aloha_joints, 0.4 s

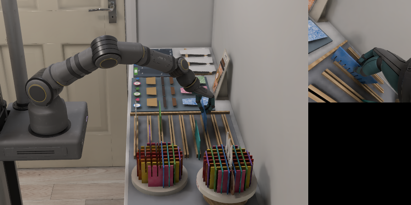R joints 18 52 45 84 -77 36 63, 624 121 877, 0 0 -100, 100 0 0, 0, tips 13 33 104, 19 44 104, 4 44 103. Torso joints 530. Base. Camera 390 -1490 1811, 2 87 -49, 100 -3 0
[0.312, 0.906, 0.794, 1.470, -1.351, 0.622, 1.093, 0.00, 0.013, 0.033, 0.104, 0.019, 0.044, 0.104, 0.004, 0.044, 0.103, 0.530, 0.000, 0.000, 0.000]

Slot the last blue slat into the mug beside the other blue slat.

[0.362, 0.833, 0.879, 1.451, -1.229, 0.702, 0.966, 0.00, 0.014, 0.046, 0.099, 0.018, 0.037, 0.101, 0.004, 0.039, 0.100, 0.530, 0.000, 0.000, 0.000]
